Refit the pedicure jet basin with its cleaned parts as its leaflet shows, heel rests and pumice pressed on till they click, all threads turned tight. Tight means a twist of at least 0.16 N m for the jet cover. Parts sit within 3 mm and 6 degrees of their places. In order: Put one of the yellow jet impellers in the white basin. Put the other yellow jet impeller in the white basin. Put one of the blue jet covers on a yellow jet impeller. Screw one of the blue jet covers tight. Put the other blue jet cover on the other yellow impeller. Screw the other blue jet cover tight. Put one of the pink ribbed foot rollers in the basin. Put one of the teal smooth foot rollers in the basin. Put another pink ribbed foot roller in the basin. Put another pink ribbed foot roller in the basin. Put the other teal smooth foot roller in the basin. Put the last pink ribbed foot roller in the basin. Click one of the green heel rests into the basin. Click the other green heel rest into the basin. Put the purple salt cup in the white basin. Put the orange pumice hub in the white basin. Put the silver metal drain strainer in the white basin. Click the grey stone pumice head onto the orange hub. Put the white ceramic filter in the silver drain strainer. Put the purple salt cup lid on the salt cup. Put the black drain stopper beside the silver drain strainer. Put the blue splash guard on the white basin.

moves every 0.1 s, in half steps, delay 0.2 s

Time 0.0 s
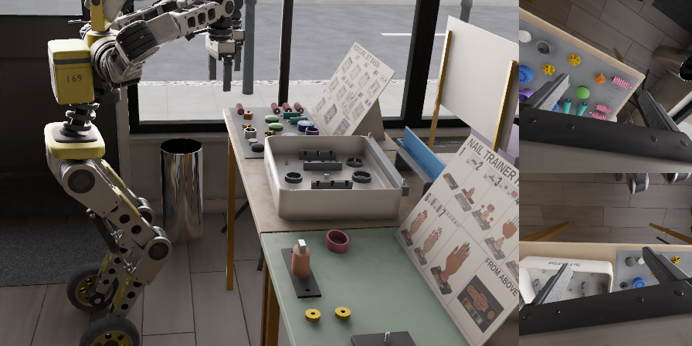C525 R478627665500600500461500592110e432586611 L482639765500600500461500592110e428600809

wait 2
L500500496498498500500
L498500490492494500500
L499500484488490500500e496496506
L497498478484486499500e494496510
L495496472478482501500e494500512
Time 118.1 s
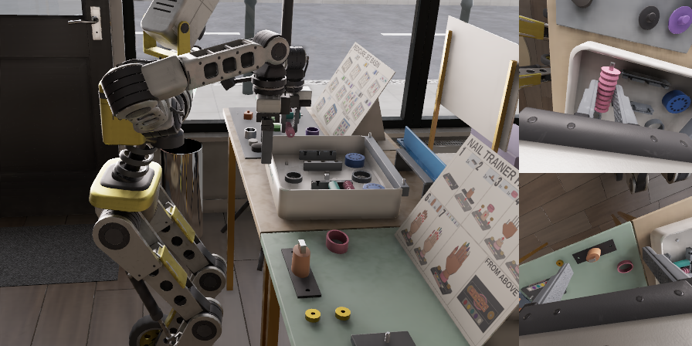C525 R510627544500600500500500600110e446586513 L531661662500600501599500512025e511619729

L535498394
L535500394
L534504395
L534510395499502499500e514496395
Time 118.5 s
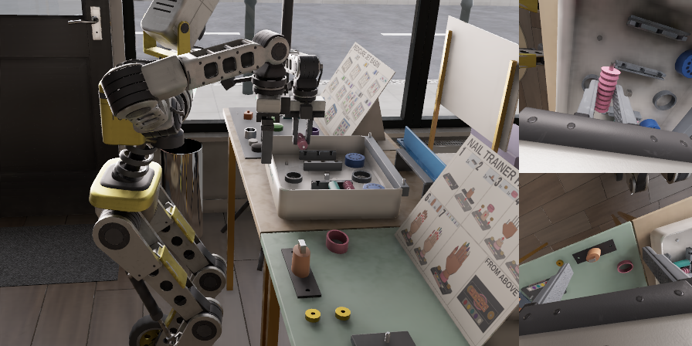C525 R510627544500600500500500600110e446586513 L539661638500600501599500511025e521618707

L534520398e505496395
L532536405
L528550418
L520556446
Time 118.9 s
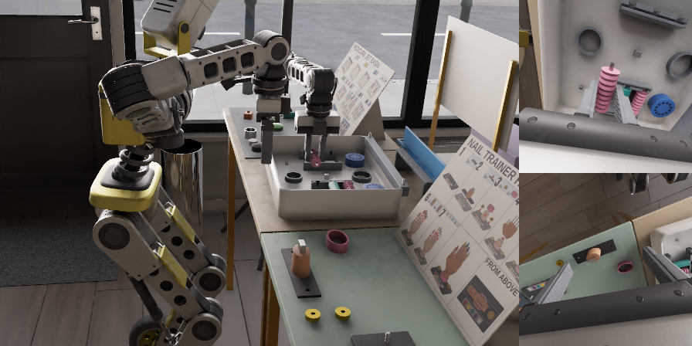C525 R510627544500600500500500600110e446586513 L546666616500600501599500510025e522618683

L511554475499502499500
L507534493
L503512500
hold
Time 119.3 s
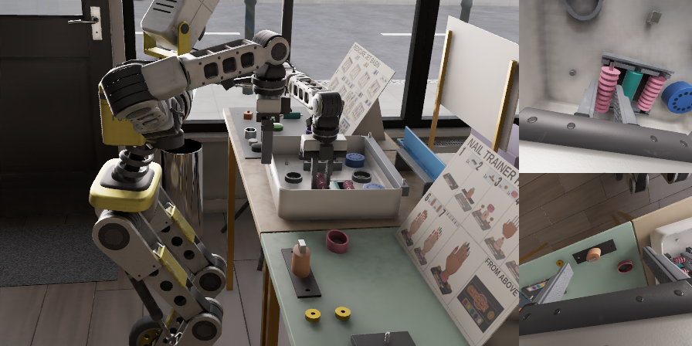C525 R510627544500600500500500600110e446586513 L548676608500600500600500510025e521623674

hold
L501504501
L501510501
L501520501
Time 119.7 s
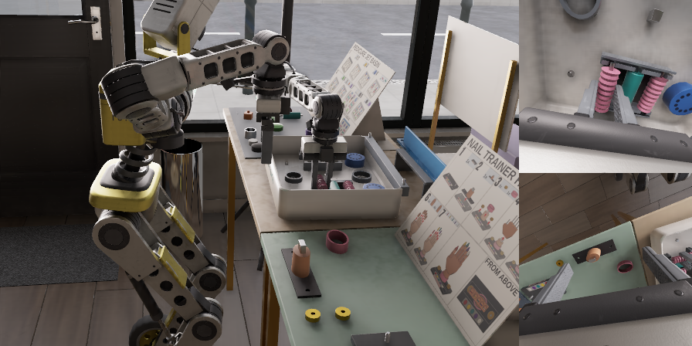C525 R510627544500600500500500600110e446586513 L548677608500600500600500509025e521624675

L500526500
L500518500
hold
hold
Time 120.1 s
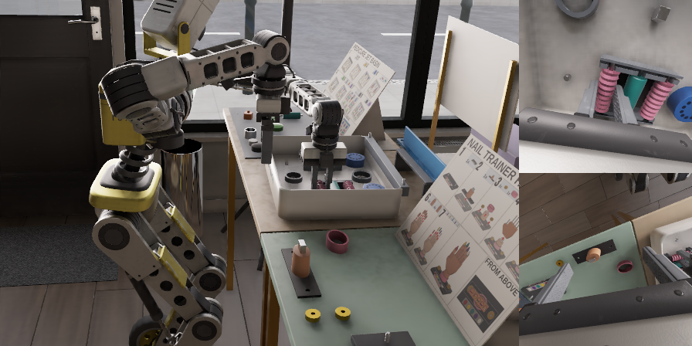C525 R510627544500600500500500600110e446586513 L549681608500600500600500510025e521626675

L500500500500500500510
L500500500500500500506
hold
hold
hold
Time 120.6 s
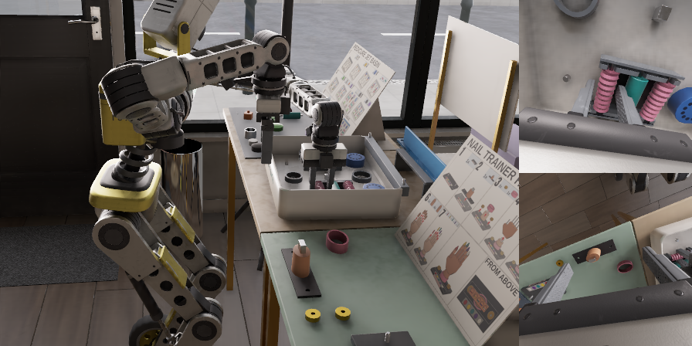C525 R510627544500600500500500600110e446586513 L549681608500600500600500509031e521626675

hold
L499474504
L499448513
L499432538e509462540
L496432564e509460565
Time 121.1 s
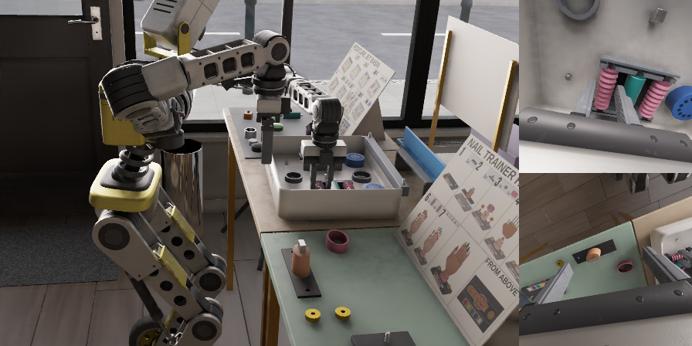C525 R510627544500600500500500600110e446586513 L548675609500600500600500510031e521624676

L495446588
L492466602501498501500
L493482609
L492494610
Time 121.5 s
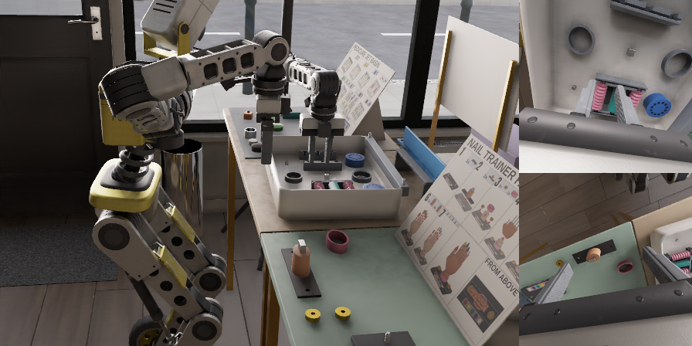C525 R510627544500600500500500600110e446586513 L547663627501600500599499510031e522618694

L492502613e476504606
L493506612e469506602
L493508612500498500500e462506595
L493510612e454510595
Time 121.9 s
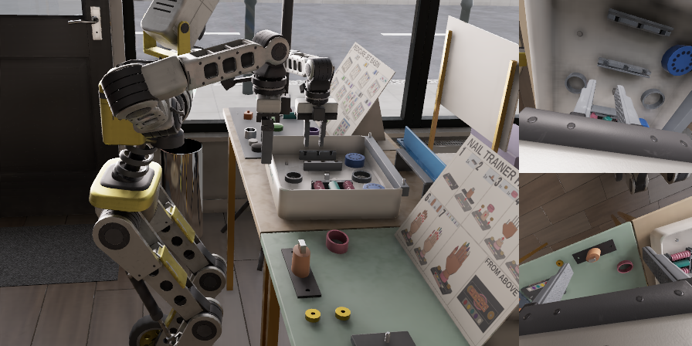C525 R510627544500600500500500600110e447586512 L545663651500600500599500510031e517619717

L492508613e449506585
L492506610
L492506610500498503500
L493506612501498501503
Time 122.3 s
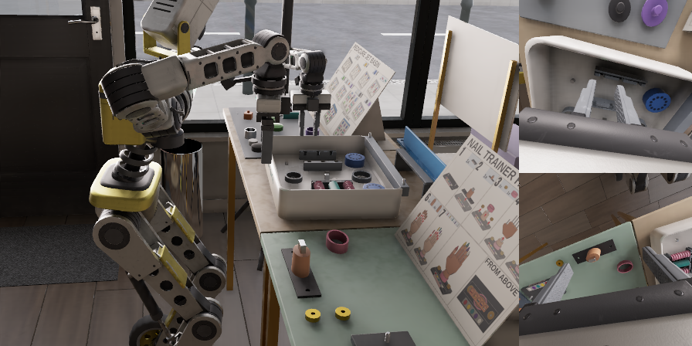C525 R510627544500600500500500600110e446586512 L544665676501600500599499511031e506620737

L493508612
L492508610
L493506609
L495506610
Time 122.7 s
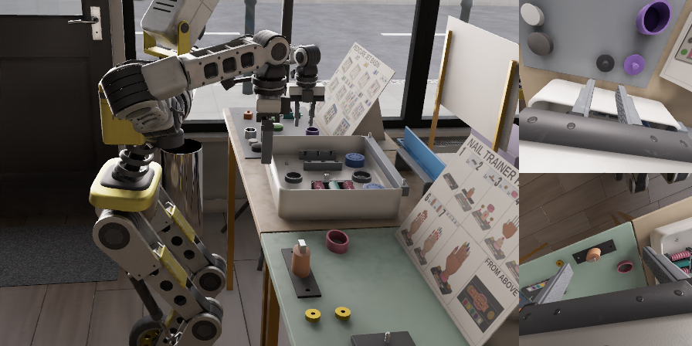C525 R510627544500600500500500600110e446586512 L542666701500600500599500512034e490622751

L493506612501498501500e439492535
L492506610
L493506609500498500500
L493508612
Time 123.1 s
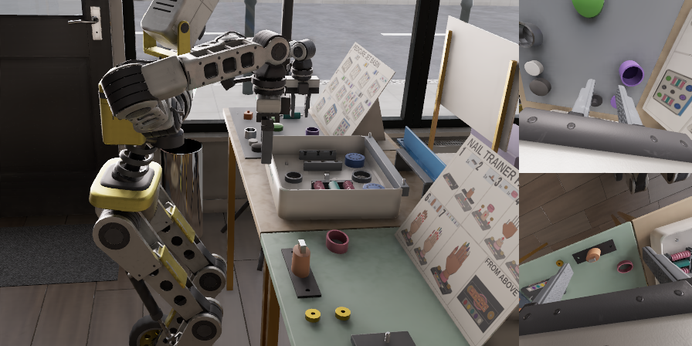C525 R510627544500600500500500600110e447586512 L540667725500600500599500513034e477621759

L493506612
L492506610
L493506609
L493508612
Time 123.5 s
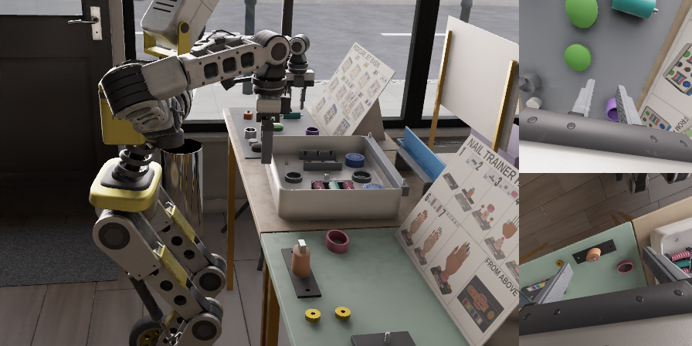C525 R510627544500600500500500600110e446586512 L538669750500600499599500513034e467621762

L493508612501498499500
L493508609
L495510607
L495514602
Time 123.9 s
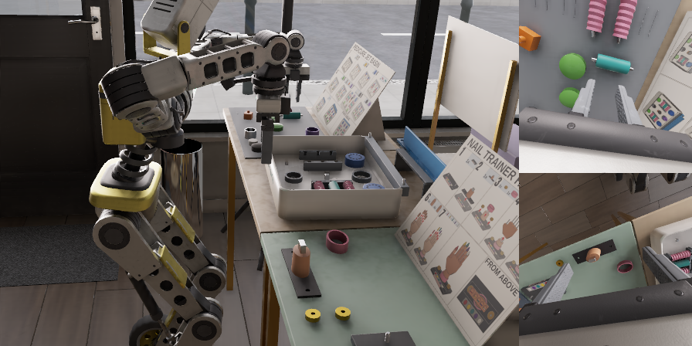C525 R510627544500600500500500600110e446586512 L536671775500600499599500514034e465622762

L496518583501498501500
L497518559
L500512531
hold
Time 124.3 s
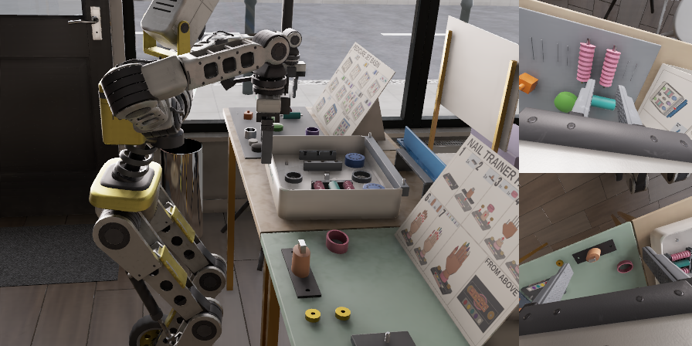C525 R510627544500600500500500600110e446586512 L535674793499600499599501515034e471623761

hold
hold
hold
hold
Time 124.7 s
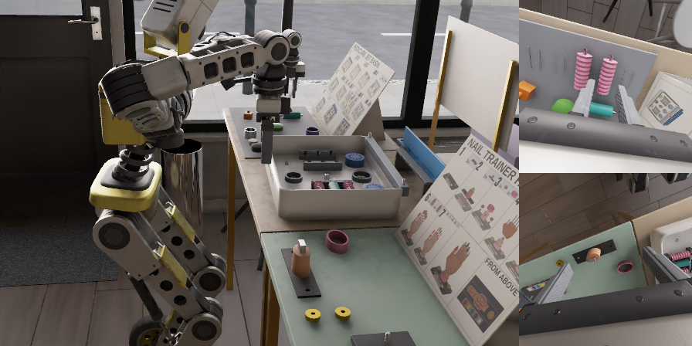C525 R510627544500600500500500600110e446586512 L535675794500600500599500515034e471623761

L501536501e500500500
L501568501
L501558501
L500534500
L499514499
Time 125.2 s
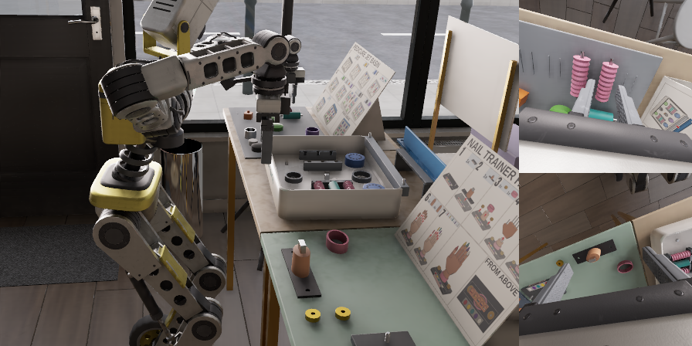C525 R510627544500600500500500600110e447586512 L535684795499600500599501515034e472624760

hold
L500500500
L500500500500502500483
hold
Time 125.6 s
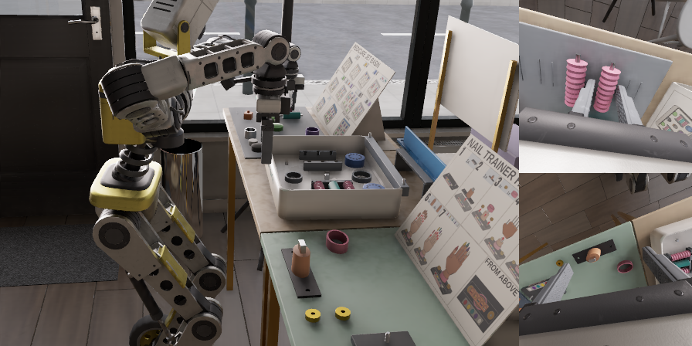C525 R510627544500600500500500600110e447586512 L535687794500600500599500515034e472625760

hold
hold
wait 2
L501474499
L503448492
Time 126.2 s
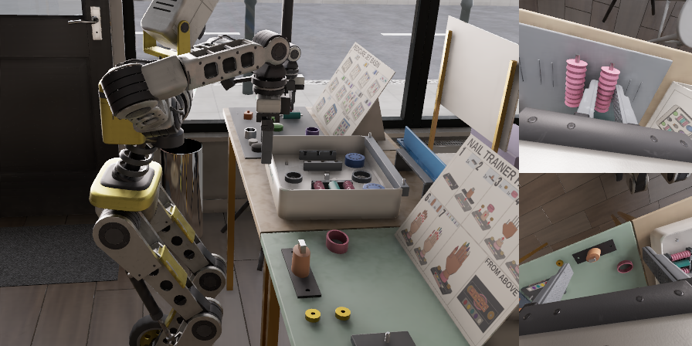C525 R510627544500600500500500600110e447586512 L535687794500600500599500514025e472625760

L506432469
L511430443
L518446419
L520464404500502500500
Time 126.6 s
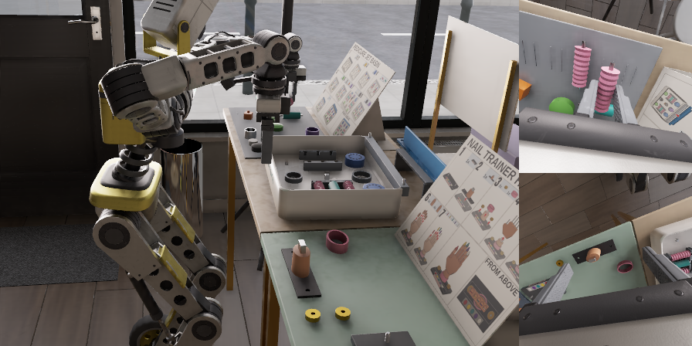C525 R510627544500600500500500600110e447586512 L536673788500600500599500514025e469622761

L521478397
L522484392
L522488392
L524486394497502500500e527494493
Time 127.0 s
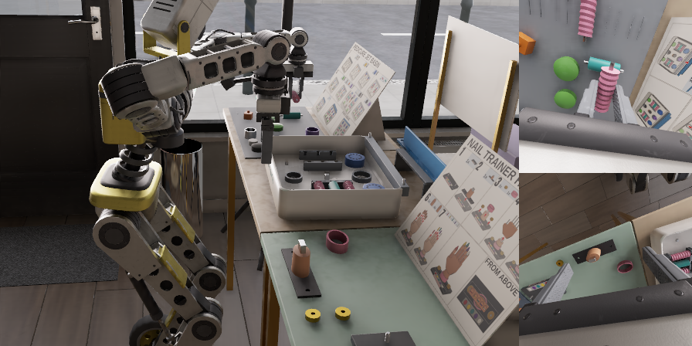C525 R510627544500600500500500600110e447586512 L541667766500600501599500514025e470621761

L522486392e535494490
L521486394e541498484
L521488394e547500482
L524486394500502500500e549496473
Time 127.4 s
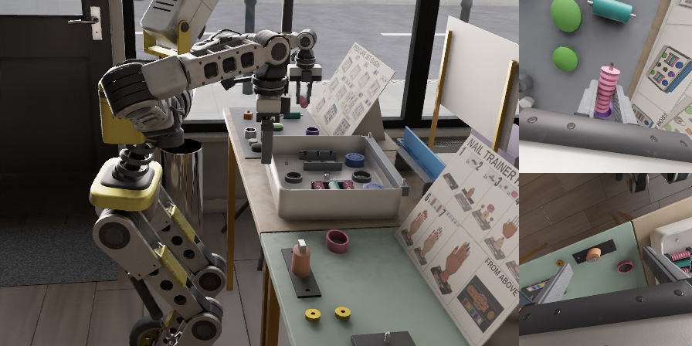C525 R510627544500600500500500600110e447586512 L546664742500600500599500513025e477621758

L522486395e552494470
L522486395e556494466
L521486394499502501500e561496459
L522486392e561496453
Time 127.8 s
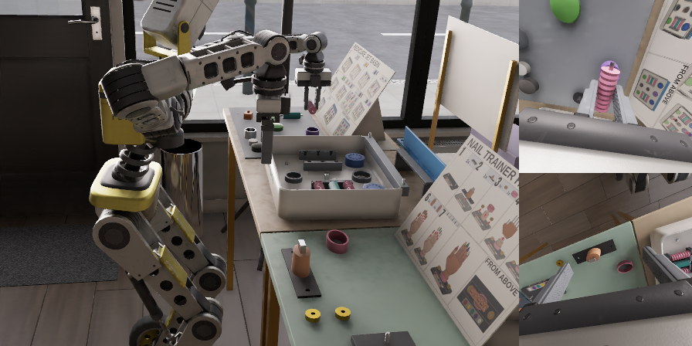C525 R510627544500600500500500600110e446586512 L551661719500600501599500512025e489620752

L522486395499502499500e561490448
L522488395
L522492395
L522498395
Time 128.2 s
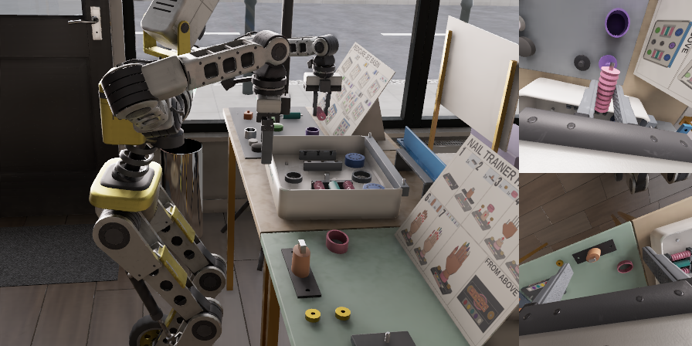C525 R510627544500600500500500600110e447586512 L556658695500600500599500511025e502618741

L522510395500502500500
L521524400
L518548414e532516439
L514568432e523522452
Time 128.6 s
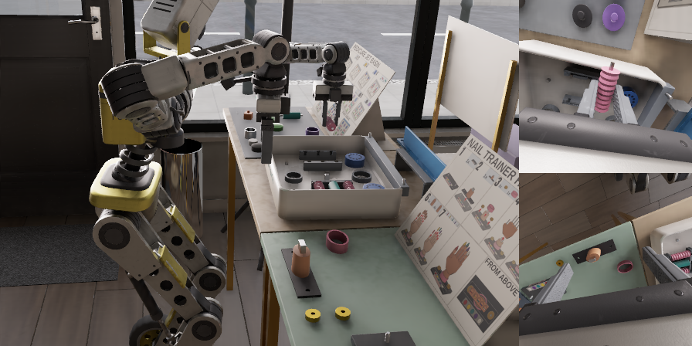C525 R510627544500600500500500600110e446586512 L561661672499600500600501510025e514619725

L508570460499502499500
L503558483
L501532496
L500510500
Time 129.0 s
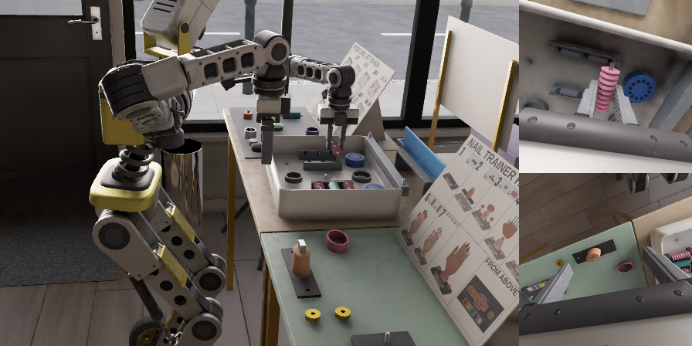C525 R510627544500600500500500600110e446586513 L564675662500600500600500509025e517624717

L500500500
hold
L500500500
L500504500
L500510500
L499520501
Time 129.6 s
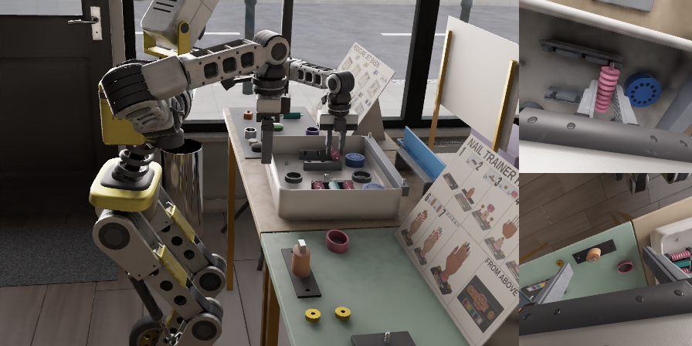C525 R510627544500600500500500600110e446586513 L564676662500600500600500509025e517625717

L499526501
L500518500
L500506500
hold
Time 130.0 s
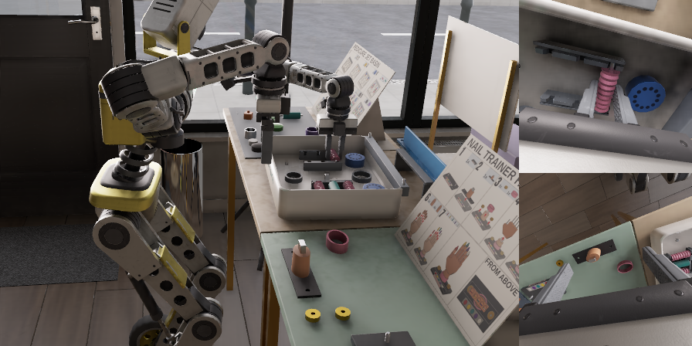C525 R510627544500600500500500600110e446586513 L563681662500600500600500509025e517627717

hold
L500500500500500500510
L500500500500500500506
hold
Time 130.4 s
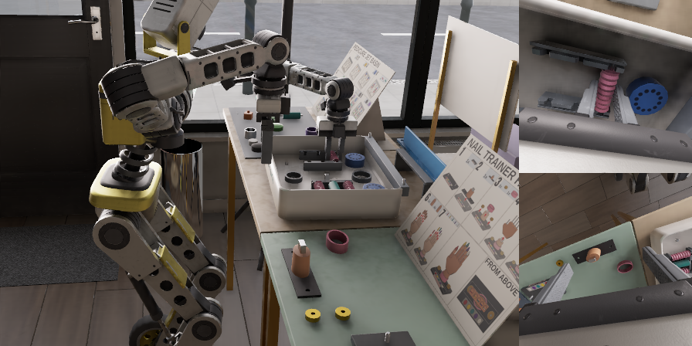C525 R510627544500600500500500600110e446586513 L563681662500600500600500509025e517627718

hold
hold
hold
hold
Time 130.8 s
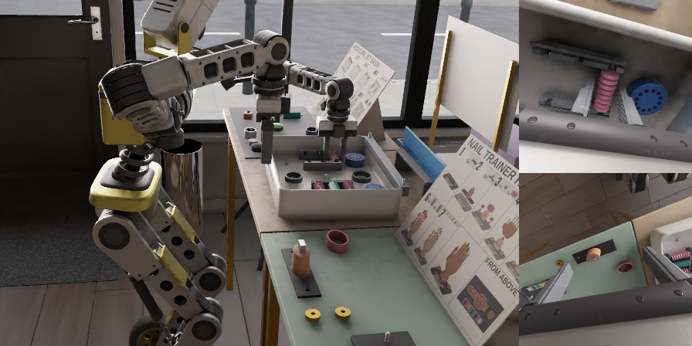C525 R510627544500600500500500600110e446586513 L563681662500600500600500509031e517627718

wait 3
L499476504500498500500
L497450511500494500500
L493434533500482500500
L489434557500468500500
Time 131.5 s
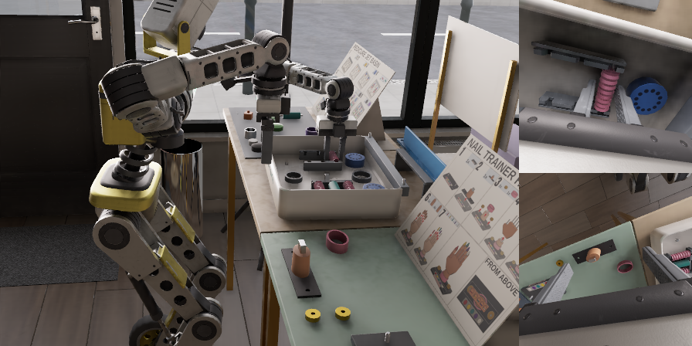C525 R510627544500600500500500600110e446586513 L563677663500600500599500510031e517625719

L485450578500464500500
L480468591500464500500e462484569
L478484599500462503500e452490568
L478494602500462503500e449498568
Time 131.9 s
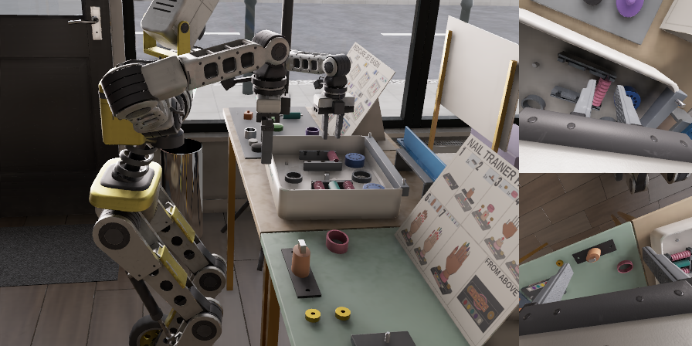C525 R510627544500600500500500600110e447586512 L560665676501600500595499533031e510621731

L479504600500462500500e444502562
L479508600500464500507
L479510600501464501500
L479510600501462501500
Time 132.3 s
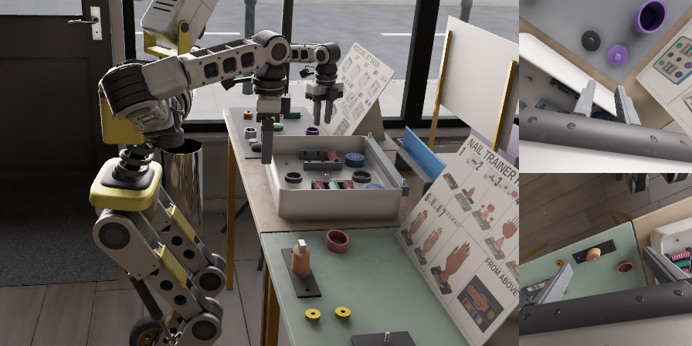C525 R510627544500600500500500600110e446586512 L555664699500600500581500559031e498621745

L478510599500462500500
L479510600500464500500
L479512600500464500500
L479512600500462500500
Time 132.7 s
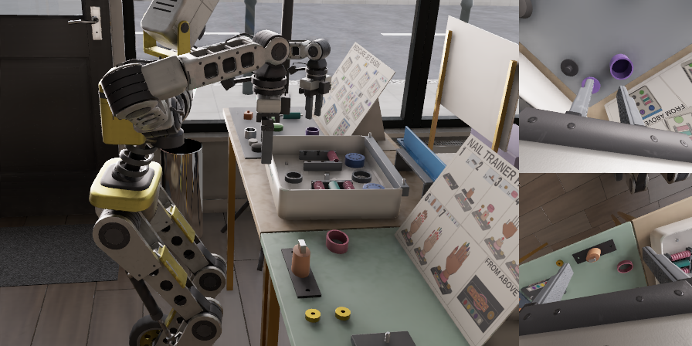C525 R510627544500600500500500600110e447586512 L550666721500600499561500579038e485622754

L479510600501462501500
L479510600501464501500
L479510600500464500500
L478512599501462499500
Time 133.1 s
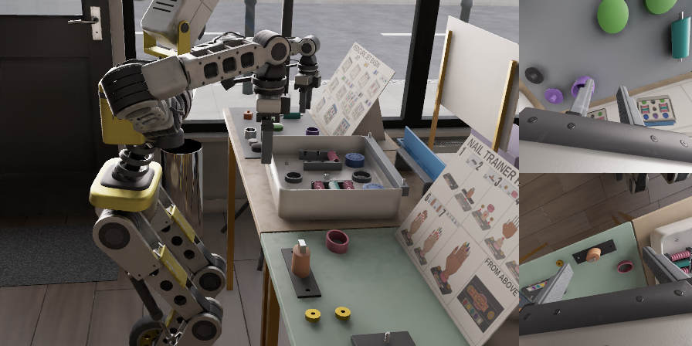C525 R510627544500600500500500600110e446586512 L545669743500600500536501593038e474622759

L478514596501462499500
L482516592500464500500
L485520575501464501500
L487520552501466501500
